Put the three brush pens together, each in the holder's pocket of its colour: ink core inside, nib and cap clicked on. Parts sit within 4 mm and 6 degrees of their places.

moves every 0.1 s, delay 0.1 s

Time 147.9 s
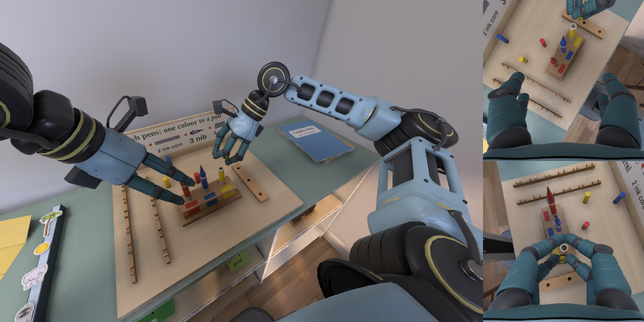C541 R491571337445582484472500596000t519496631i519509631m481510632r481487632e590546320 L463558305522589539587500451112t518565631i519435631m481435631r481565631e396545245

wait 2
Rt500502498
hold
Ri500497498
Rt500502499
R499500499
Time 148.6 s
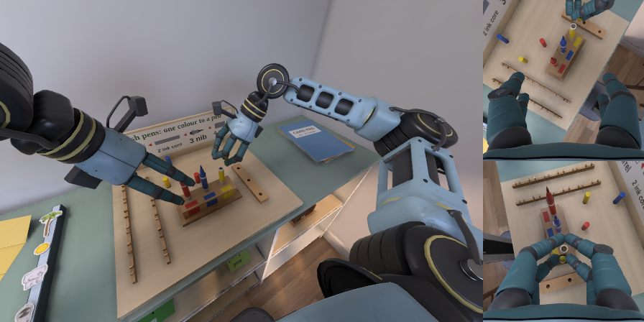C541 R490572337445582484472500596000t519496630i519509630m481510632r481487632e590546320 L463558305522589539587500451112t518565631i519435631m481435631r481565631e396545245

R493500498
R487501497
R485502497
R487503497
R492503497
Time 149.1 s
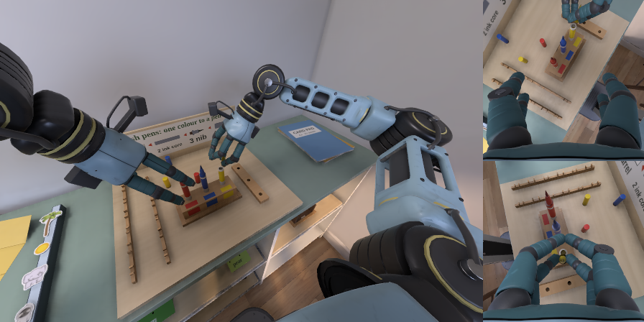C541 R487572337445582484472500596000t519496630i519509630m481510632r481487632e588546321 L463558305522589539587500451112t518565631i519435631m481435631r481565631e396545245

R496503498
R499503498e499497500
R500503498
R500503498
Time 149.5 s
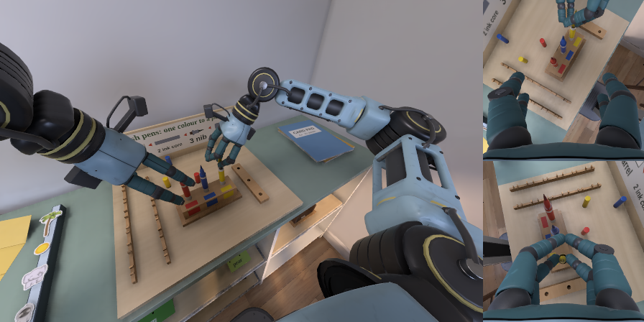C541 R485573337445582484472500596000t519496630i519509630m481510632r481487632e587546322 L463558305522589539587500451112t518565631i519435631m481435631r481565631e396545245

R500504499
hold
hold
hold
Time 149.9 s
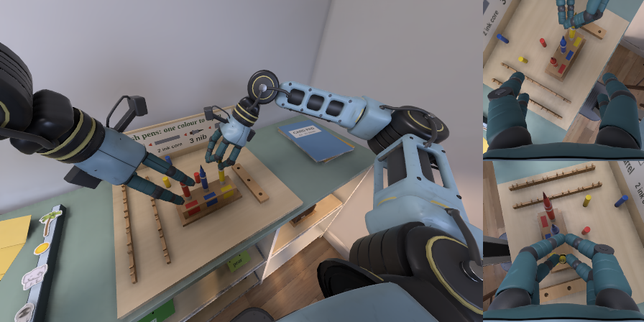C541 R485574337445582484472500596000t519496630i519509630m481510632r481487632e587545322 L463558305522589539587500451112t518565631i519435631m481435631r481565631e396545245

hold
R500501498
R500503498
R499506498
R499508499
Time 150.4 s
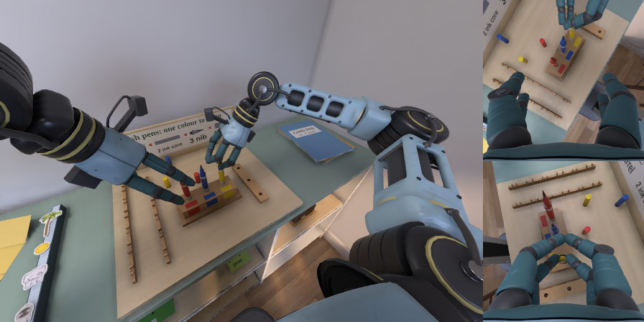C541 R486575337445582484472500596000t519496630i519509630m481510632r481487632e587545322 L463558305522589539587500451112t518565631i519435631m481435631r481565631e396545245

R499510499
R499512499
R499513499
R499513499
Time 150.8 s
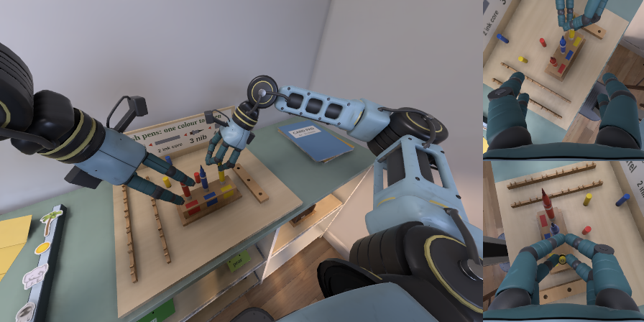C542 R483577334445582484472500596000t519496630i519509630m481510631r481487631e585546320 L462558302521589540587500451112t518565631i519435631m481435631r481565631e395546242

Rm500494498
hold
R500507500
R500502500
R500498500
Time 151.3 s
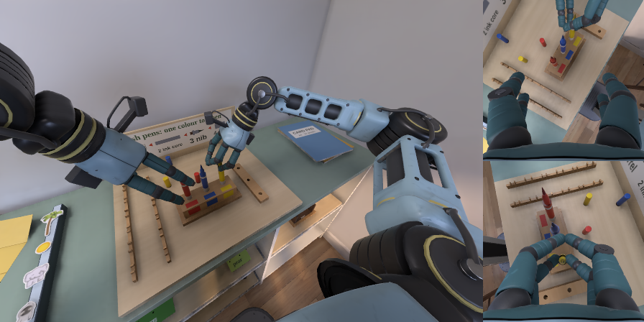C542 R483577335445582484472499596000t519496630i519509630m481510631r481487631e585547321 L461558303522589540587500452112t518565631i519435631m481435631r481565631e395546243

R500496500i500496499
hold
hold
hold
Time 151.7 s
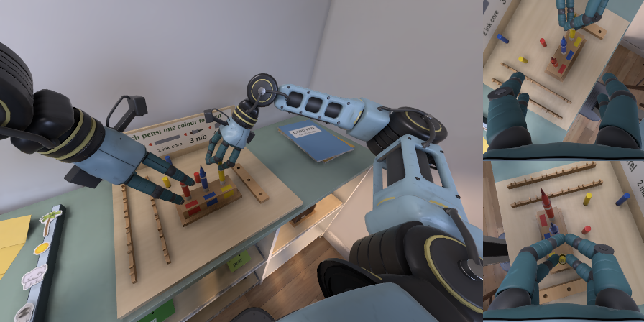C541 R485576337445582484472500596000t519496630i519509630m481510631r481487631e587546322 L463558305522589539587500451112t518565631i519435631m481435631r481565631e396545245

R500498498
hold
hold
Ri500497499m500494498 L495495498
R500499499t500495501i500503500m500500499r500501499 L489491498501500499500
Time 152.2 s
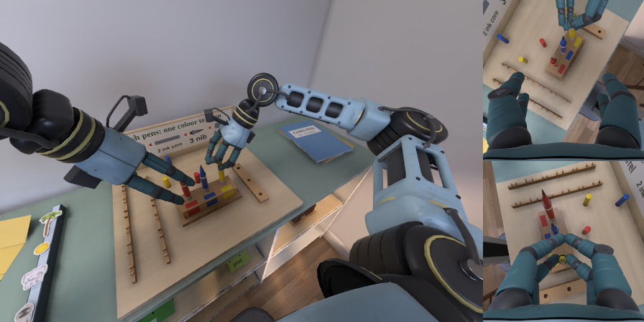C541 R485576337445582484472500596000t519496630i519509631m481510631r481486631e587546322 L463557305522589539587500451112t518565631i519435631m481435631r481565631e396545245

Rt500482502i500514501m500511500r500491500 L478494496505500497500
R500497499t500475501i500521501m500519500r500484500 L469501495509500494500
R502491499t500479500i500519500m500518500r500485500 L465513495510499494500
R503482500 L467520495509499495500
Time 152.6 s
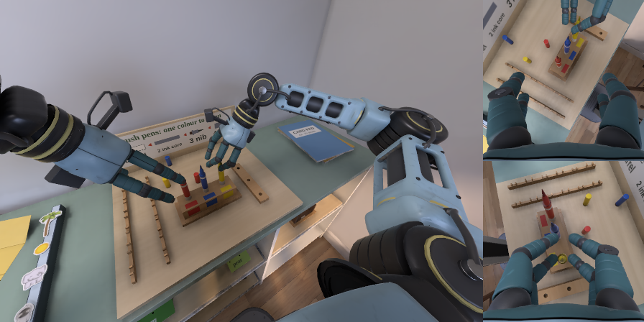C541 R485575337445582484472500596022t519481632i519519632m481518632r481480632e587546321 L458556305524587543587500451112t518565631i519435631m481435631r481565631e393547241

R503468504500501500500 L475521496506499497500
R501454510i500502500 L484517497
R492444520500503500500t500501500i500499500 L491511498
R480442530500505500500t500501500i500499500e462474513
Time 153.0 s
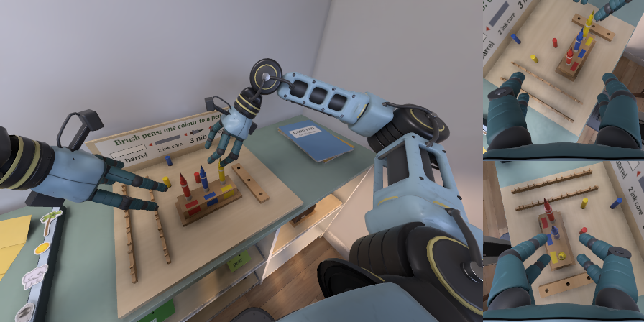C541 R487567338445582485473500596045t519469631i519531631m481530631r481470631e586544322 L450562304528582550588500452112t518565631i519435631m481435631r481565631e387554230

R466450539500507500500e450472515
R456465542500509500500
R452495535501512500500 L499500499
R455526523501513500500
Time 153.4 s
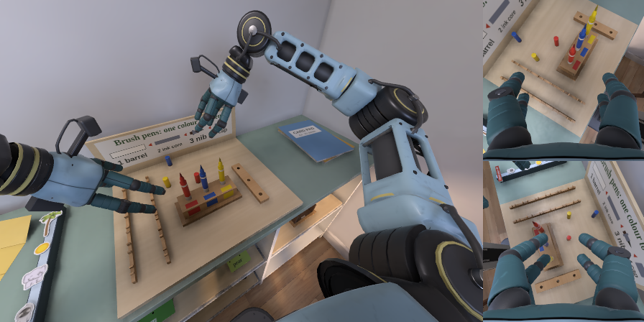C541 R478551349444582487479501598044t519470631i519530631m481530631r481470631e573536326 L448563304528582550588500452112t518565631i519435631m481435631r481565631e386555229

R465553507501513500500
R476569494501511501500
R486575486501508501500
R492574482501506501500e510522502
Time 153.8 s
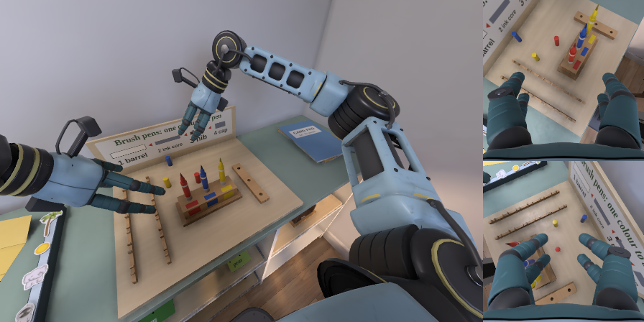C541 R466563355444582495492501600044t519470631i519530631m481530631r481470631e565538329 L448564304528582550588500452112t518565631i519435631m481435631r481565631e387555229

R495566483501504501500e508518501
R496555486500503501500
R496541490
R497528494500501500500
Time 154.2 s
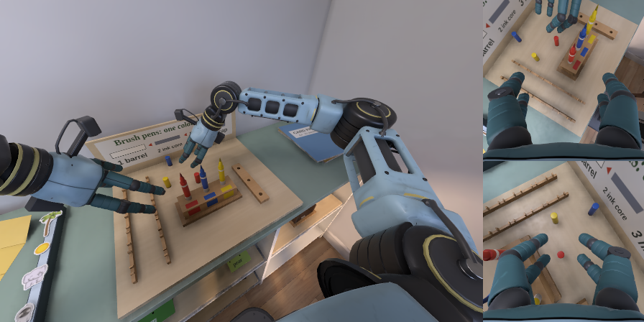C541 R463584350443582499498500600044t519470631i519530631m481530631r481470631e568544329 L448563304528582550588500452112t518565631i519435631m481435631r481565631e386555229

R498516496
R499508498
hold
hold
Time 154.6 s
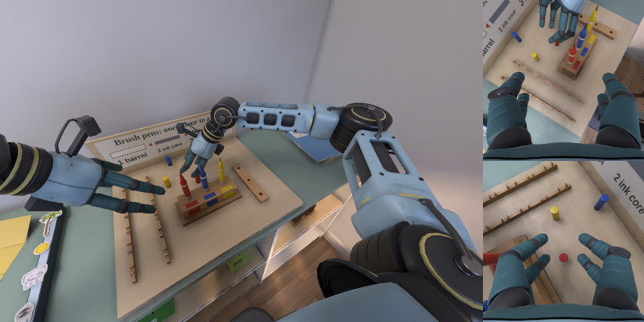C541 R462591349443582499498500600044t519470631i519530631m481530631r481470631e568547329 L448563304528582550588500452112t518565631i519435631m481435631r481565631e387555229

hold
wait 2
R500506499t500506500i500495500m500494500r500505500
R500513499
R500518499t500506500i500495500r500505500
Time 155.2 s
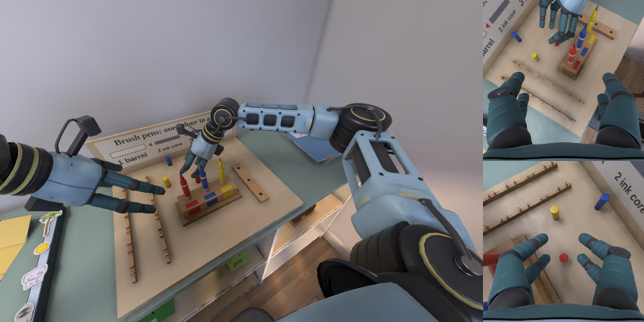C541 R462592349443582499498500600043t519470631i519530631m481530631r481470631e568547330 L448563304528582550588500452112t518565631i519435631m481435631r481565631e387555229

R500519499t500506500i500495500m500494500r500506500
R500516499t500506500i500495500m500494500r500506500
R500511499t500506500i500495500m500494500r500506500
R500506499t500506500i500495500m500494500r500506500
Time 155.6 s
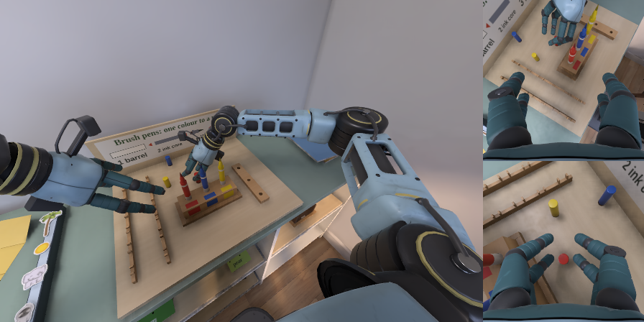C541 R462597349443582499498500600029t519478631i519524631m481523631r481477631e568549330 L448563304528582550588500452112t518565631i519435631m481435631r481565631e387555229

Rt500506500i500495500m500494500r500506500
Rt500506500i500495500m500494500r500506500
Rt500506500i500495500m500494500r500506500
Rt500506500i500495500m500499500r500501500
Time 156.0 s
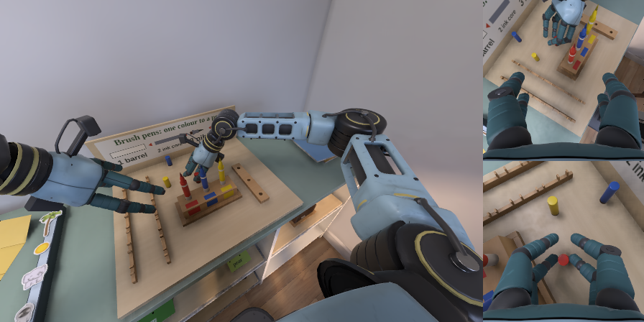C541 R462599349443582499498500600015t519487631i519517631m481516632r481484631e568550330 L448563304528582550588500452112t518565631i519435631m481435631r481565631e387555229

Rt500506499i500495500m500499499
Rt500506500i500495500
Rt500504500i500495500
Ri500495500r500501499
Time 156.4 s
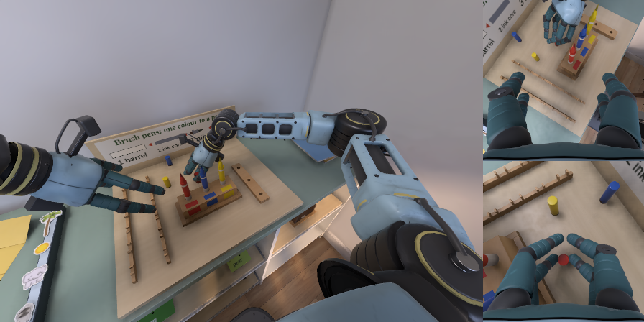C541 R462599349443582499498500600002t519494631i519512631m481516632r481484632e568550330 L448563304528582550588500452112t518565631i519435631m481435631r481565631e387555229

Ri500495500
Ri500494500
Rt500504498i500496498m500495498r500506498
Rt500505498i500495497m500494498r500507498
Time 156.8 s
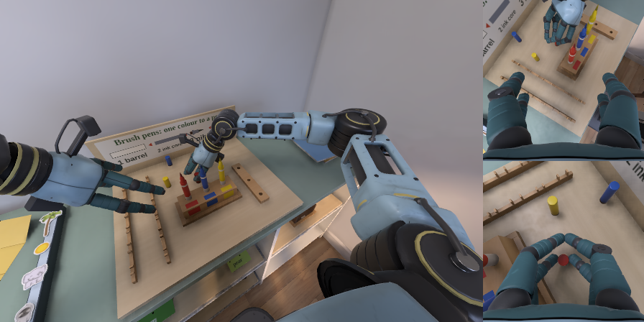C541 R462599349443582499498500600000t519495632i519508632m481516631r481484631e568550330 L448563304528582550588500452112t518565631i519435631m481435631r481565631e387555229

Rm500494498r500507498
R501499499
R501497499
R501494499
R500487499
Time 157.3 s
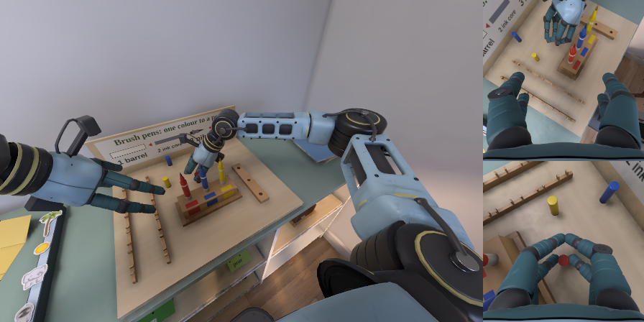C541 R462599349443582499498500600000t519496631i519509631m481515631r481485631e568550330 L448563304528582550588500452112t518565631i519435631m481435631r481565631e387555229

R500478498
R501461496i500495498
R504444493t500503498
R507428486i500496498e505472495
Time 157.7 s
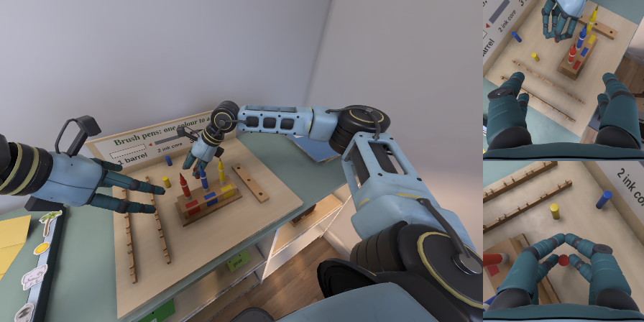C541 R462593349443582499498500600000t519496631i519509631m481515631r481485631e568548330 L448563304528582550588500452112t518565631i519435631m481435631r481565631e387555229

R511419479
R515416470
R519419462
R520430451t500502499
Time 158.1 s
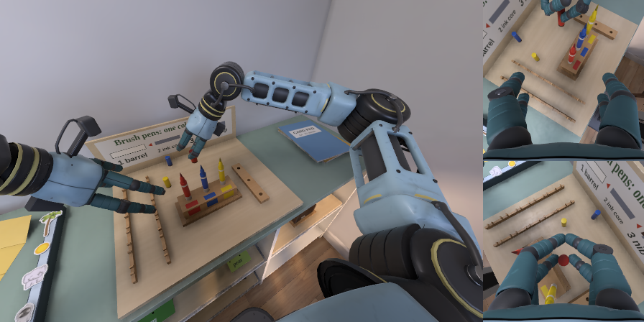C541 R466567342443582500499500600000t519496631i519509631m481515631r481485631e570539328 L448563304528582550588500452112t518565631i519435631m481435631r481565631e387555229

R519446445
R509477450
R498505462
R490520477e496500502
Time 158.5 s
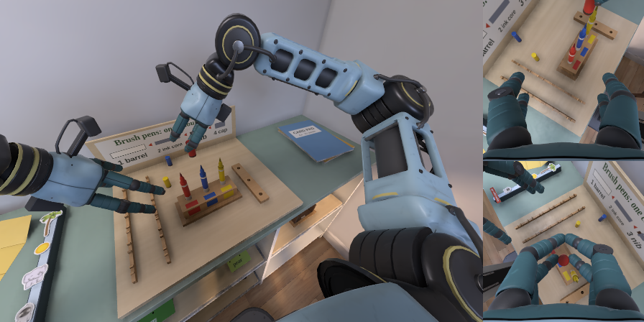C541 R470552327443582500499499600000t519496631i519509631m481515631r481485631e574533325 L448563304528582550588500452112t518565631i519435631m481435631r481565631e386555229

R489522488
R492515494
R496508497
hold
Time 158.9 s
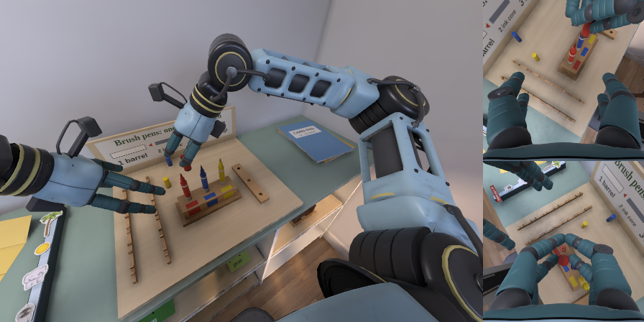C541 R467559323443582499499500600000t519496631i519509631m481515631r481485631e573533325 L448564304528582550588500452112t518565631i519435631m481435631r481565631e387555229

hold
R500500499i500497498
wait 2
R493500499t500502499
R487501499
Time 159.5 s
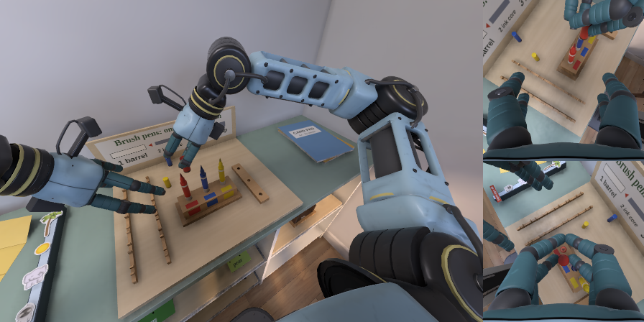C541 R467559323443582499498500600000t519496631i519509630m481515631r481485631e572533326 L448564304528582550588500452112t518565631i519435631m481435631r481565631e386556229

R484502499
R486504499
R491507499
R496511498
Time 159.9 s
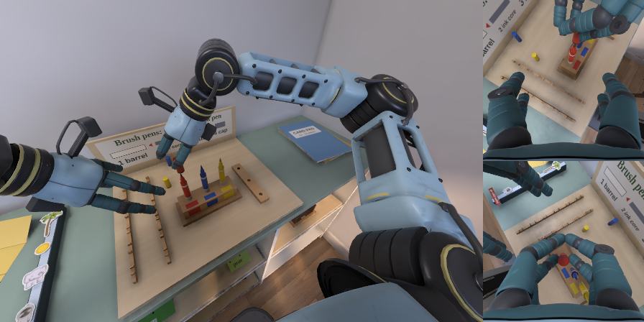C541 R462560323443582499498500600000t519496631i519509630m481515631r481485631e569533327 L448564304528582550588500452112t518565631i519435631m481435631r481565631e387555229

R499516499
R500520499
R500521499
R500519499
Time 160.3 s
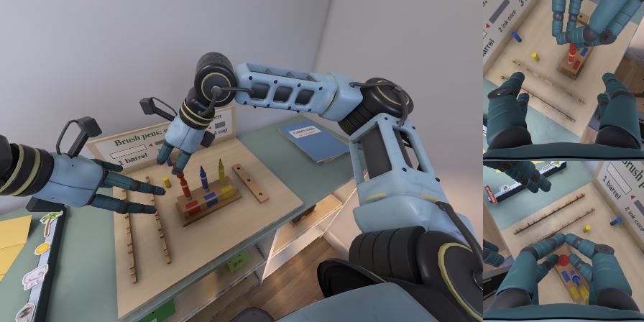C541 R461565323443582499498500600000t519496631i519509630m481515631r481485631e568534327 L448564304528582550588500452112t518565631i519435631m481435631r481565631e386555229

R501512499
R501506499
R501502499
hold
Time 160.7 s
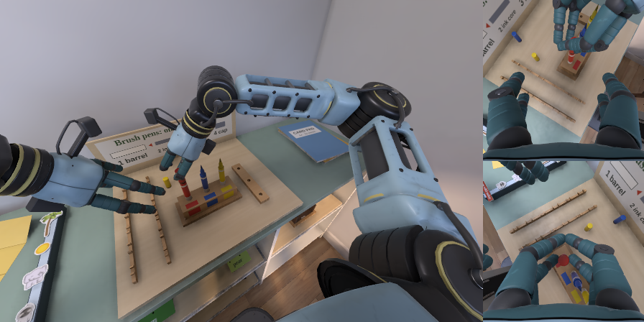C541 R462569323443582499498500600000t519496631i519509630m481515631r481485631e568536328 L448564304528582550588500452112t518565631i519435631m481435631r481565631e387555229

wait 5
R501499500
hold
hold
hold
Rt500501499
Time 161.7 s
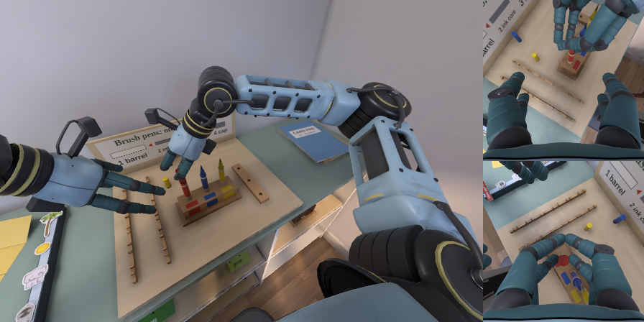C541 R462569323443582499498500600000t519496631i519509630m481515631r481485631e569536328 L448564304528582550588500452112t518565631i519435631m481435631r481565631e387555229

Rt500497500i500501500m500497499r500503499
Rt500488501i500508501m500501500r500498500
Rt500483501i500512501m500504500r500495500
Rm500505500r500495500
hold
Rt500498500m500502500
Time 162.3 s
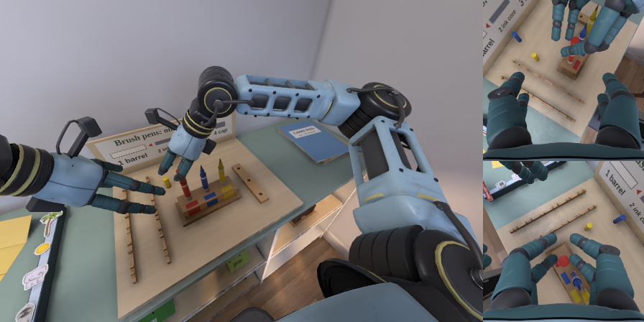C541 R462569323443582499498500600018t519483631i519517631m481517631r481482631e569536328 L448564304528582550588500452112t518565631i519435631m481435631r481565631e387555229

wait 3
R501498499t500501500i500499500
R501493498
R502487498
R501485498
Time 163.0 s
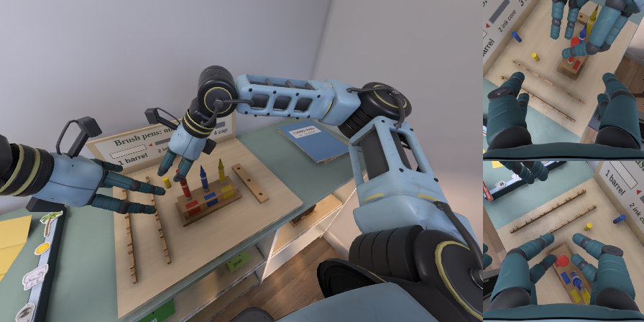C541 R462569323443582499498500600025t519479631i519521631m481520631r481480631e569536328 L448564304528582550588500452112t518565631i519435631m481435631r481565631e387555229

R501485498
R501489499
hold
hold
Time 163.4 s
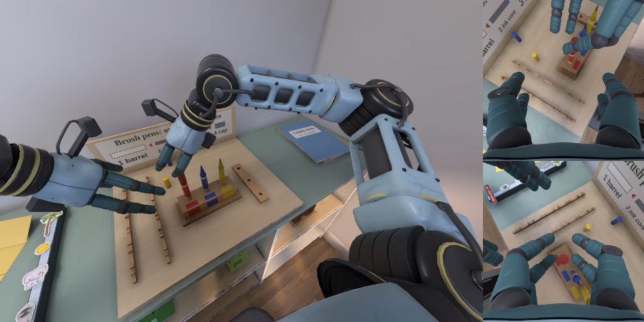C541 R462564323443582499498500600024t519480631i519520631m481520631r481480631e568535327 L448564304528582550588500452112t518565631i519435631m481435631r481565631e386555229

hold
hold
R501499499t500506500i500495500m500495500r500505500
R502500499
Rt500506500i500495500m500495500r500505500
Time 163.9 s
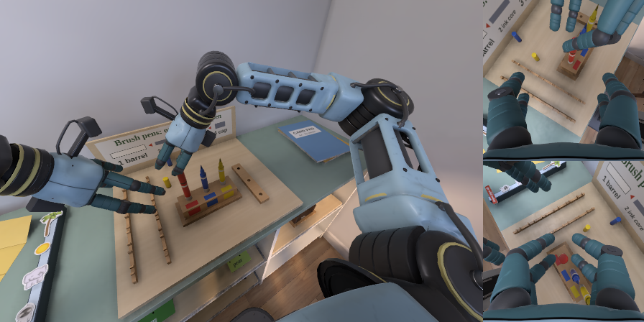C541 R462564323443582499498500600022t519481631i519519631m481519631r481480631e568535327 L448564304528582550588500452112t518565631i519435631m481435631r481565631e387555229

R502501499t500506500i500494500m500495500r500505500
R501501499t500506500i500495500m500495500r500505500
R501502499t500506500i500495500m500495500r500505500
R500505499t500506500i500494500m500495500r500505500
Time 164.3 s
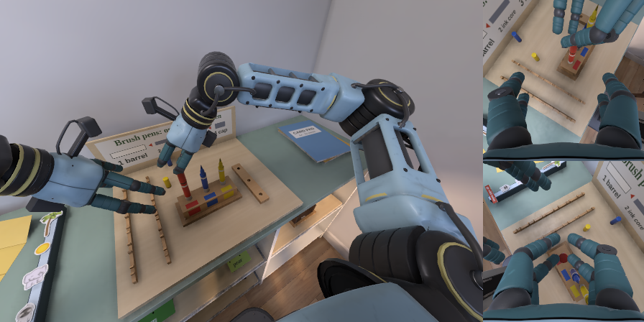C541 R463564323443582499498500600008t519489631i519513631m481513631r481487631e569535327 L448564304528582550588500452112t518565631i519435631m481435631r481565631e386555229

R500508499t500505500i500495500m500495500r500505500e500501500
R499510499i500494500m500495500r500505500
R499510499m500495500r500505500
R500511499t500505498i500494498m500494498r500506498
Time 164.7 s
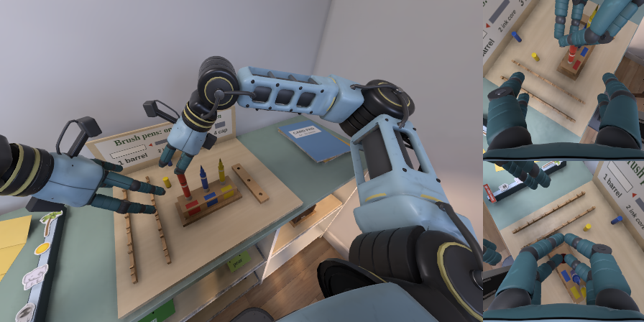C541 R462566323442582499498500600000t519494632i519508632m481509631r481491631e569535327 L448564304528582550588500452112t518565631i519435631m481435631r481565631e387555229

R499512499i500493496m500494497
R499513500t500506497r500506497
R499511500t500505498i500494497m500494498
R500506500t500505498r500506498
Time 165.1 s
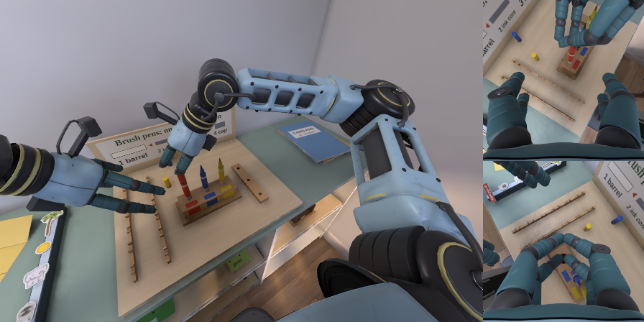C542 R460567320442582499498499600000t519495632i519507631m481509631r481492631e567535326 L446564301527582550588500452112t518565631i519435631m481435631r481565631e385556226

R500501500
R501496500t500504498
R501493500
R501492499i500494497
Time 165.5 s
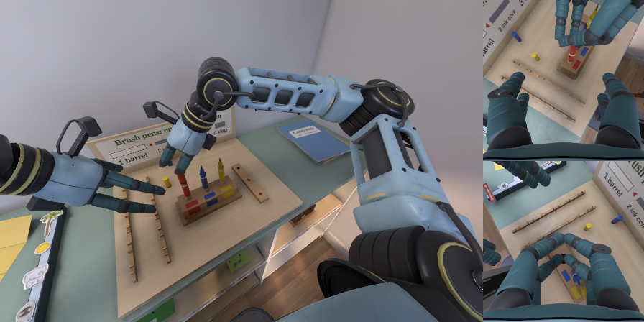C542 R460566320443582499498500600000t519495631i519508631m481508631r481492631e567535326 L446564302527582550588500452112t518565631i519435631m481435631r481565631e385556226

hold
Ri500495498
Rt500503499
Ri500495498
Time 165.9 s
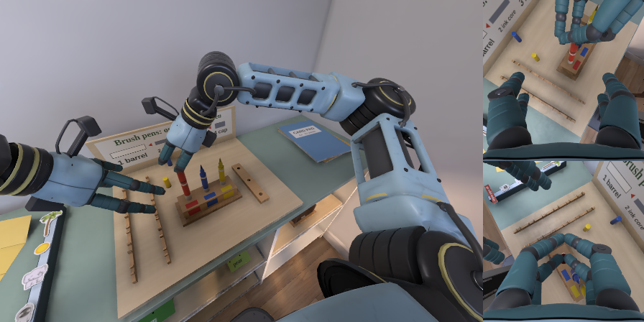C541 R463564323443582499498500600000t519496631i519508631m481508631r481492631e569534327 L448563304528582550588500452112t518565631i519435631m481435631r481565631e387555229

hold
R501499499
R502493499t500495500i500502499m500501499r500499499
R502487502500501500500t500482500i500515500m500513500r500487500
R496489514499505498500t500474500i500523500m500521500r500479500
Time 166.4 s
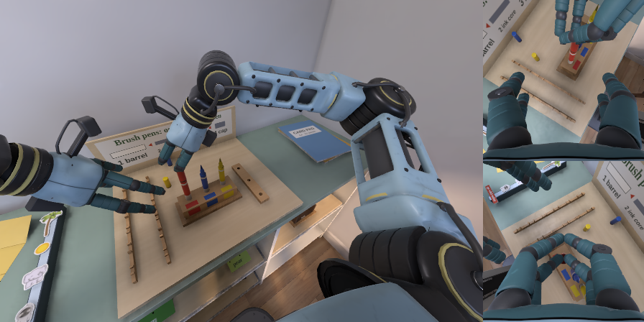C541 R463563323443582499498500600000t519493631i519509631m481508631r481492631e569534327 L448563304528582550588500452112t518565631i519435631m481435631r481565631e387555229

R487497529499510496500i500521500m500520500r500480500e479492502
R477511543498515494500r500487500e469494504
R471524551498517493500i500505500e462497505
R469534555499518493500
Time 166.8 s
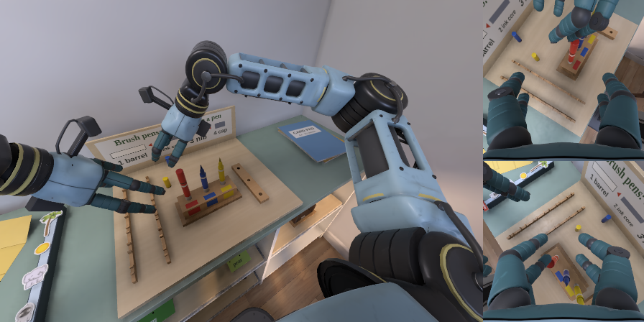C542 R458562327446584502506502600043t519470632i519529631m481528631r481472631e562533325 L447564301527582550588500452112t518565631i519435631m481435631r481565631e385556225

R469540556499518494500t500500499
R469544555500518495500
R469545554500518495500t500501500i500499500
R470546551501518495500
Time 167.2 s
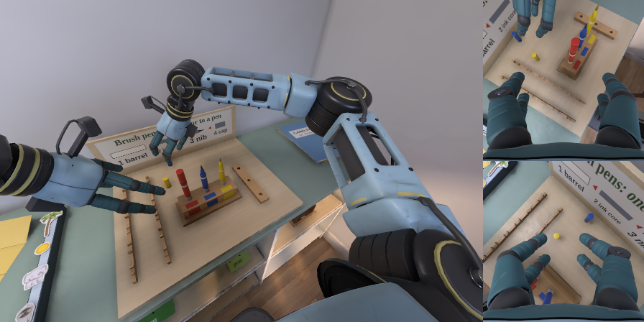C541 R450573348453588509525503597046t519469631i519531631m481530631r481470631e551534329 L448564304528582550588500452112t518565631i519435631m481435631r481565631e387555229

R472546547501517496500
R477543540502514497500
R482538531502512498500
R488530521502508499500
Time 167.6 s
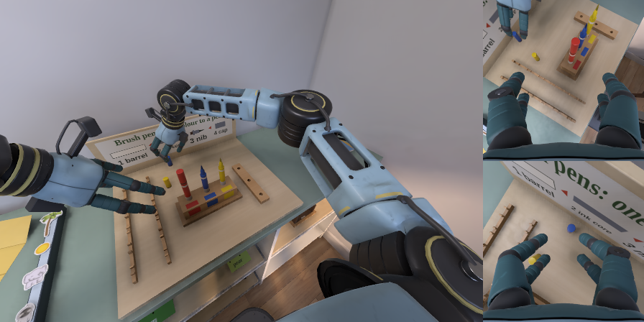C541 R441589364461590517543502590044t519470631i519530631m481530631r481470631e536540328 L448564304528582550588500452112t518565631i519435631m481435631r481565631e387555229

R493522512501505499500
R496514506
hold
R500504500501501500500
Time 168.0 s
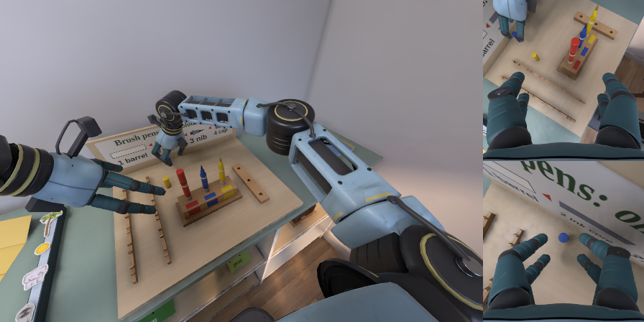C541 R438596369463591520548500588044t519470631i519530631m481530631r481470631e529544327 L448564304528582550588500452112t518565631i519435631m481435631r481565631e387555229

hold
R501500499
hold
hold
R501506499t500505500i500494500m500495500r500505500
